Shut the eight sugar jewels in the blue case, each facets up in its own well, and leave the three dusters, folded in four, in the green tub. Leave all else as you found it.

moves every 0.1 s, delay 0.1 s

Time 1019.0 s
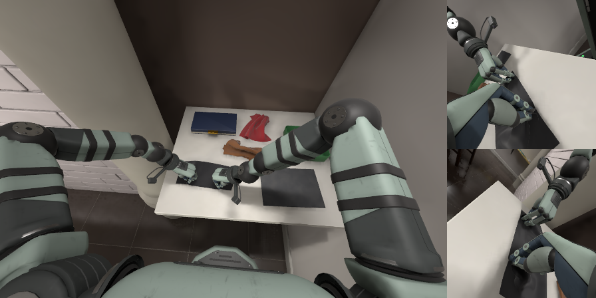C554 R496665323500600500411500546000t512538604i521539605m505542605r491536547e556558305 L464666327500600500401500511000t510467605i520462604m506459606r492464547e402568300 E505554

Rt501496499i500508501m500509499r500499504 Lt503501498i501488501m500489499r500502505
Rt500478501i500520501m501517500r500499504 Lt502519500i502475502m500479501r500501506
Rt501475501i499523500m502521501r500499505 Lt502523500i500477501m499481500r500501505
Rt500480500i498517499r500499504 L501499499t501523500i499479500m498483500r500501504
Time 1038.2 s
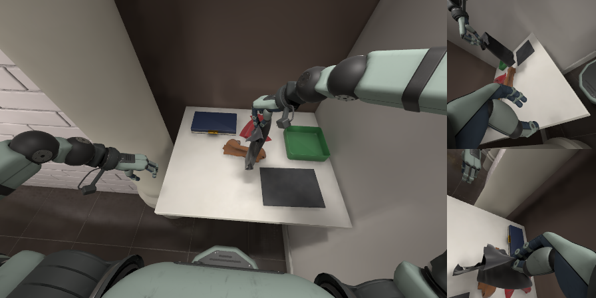C554 R527597343500600500430500572000t511532605i520542605m505544606r491536547e583519273 L434631315500600500406500466039t513487605i520435606m505435605r492466556e374573254 E505554

hold
hold
hold
hold
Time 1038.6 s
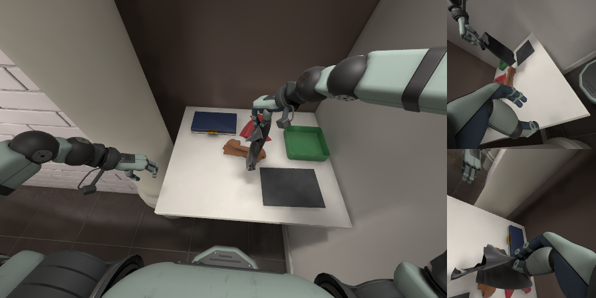C554 R527597343500600500430500571000t511532605i520542605m505544606r491536547e583519273 L434631315500600500406500466039t513487605i520435606m505435605r492466556e374573254 E505554

hold
hold
hold
hold
hold
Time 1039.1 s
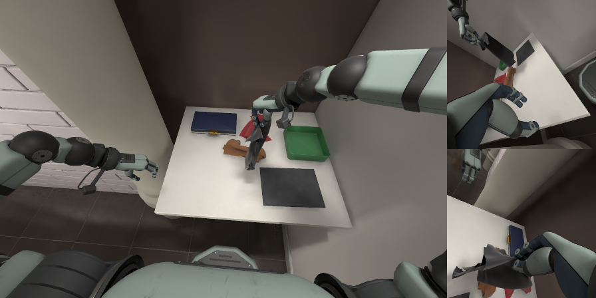C554 R527597343500600500430500571000t511532605i520542605m505544606r491536547e583519273 L434631315500600500406500466039t513487605i520435606m505435605r492466556e374573254 E505554

hold
hold
hold
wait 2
Re490494499
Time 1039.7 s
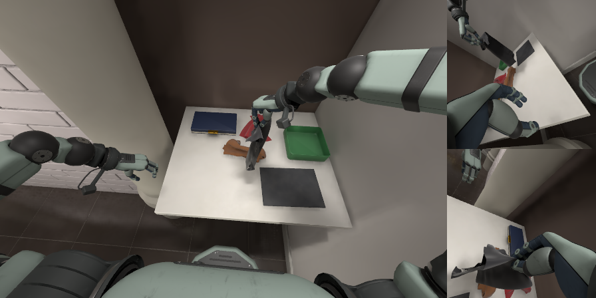C554 R527597343500600500430500571000t511532605i520542605m505544606r491536547e583519273 L434631315500600500406500466039t513487605i520435606m505435605r492466556e374573254 E505554

Re481488496
Re477487496
Re476488497
Re478491498
